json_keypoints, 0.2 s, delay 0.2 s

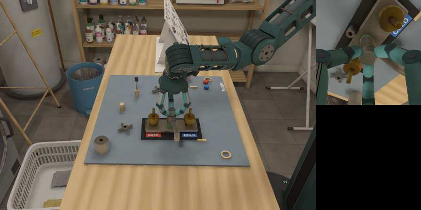R 524 259 98, 0 0 -100, -33 94 0, 23, tips 0 -21 151, 16 10 151, -17 10 151. Base. Camera 390 1001 680, 19 -78 -60, -97 -25 1
{"arm": {"points": [523.5, 259.0, 217.9, 531.0, 238.8, 98.0, 516.9, 279.3, 97.9], "thumb": [0.0, -20.6, 150.6], "index": [16.5, 9.5, 150.7], "middle": [-16.9, 9.7, 151.3]}, "base": [0.0, 0.0, 0.000]}

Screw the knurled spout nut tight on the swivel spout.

{"arm": {"points": [523.7, 259.5, 218.9, 527.3, 245.3, 98.9, 520.7, 272.8, 98.8], "thumb": [0.0, -11.6, 146.5], "index": [4.6, 2.6, 144.7], "middle": [-3.0, 1.8, 144.2]}}
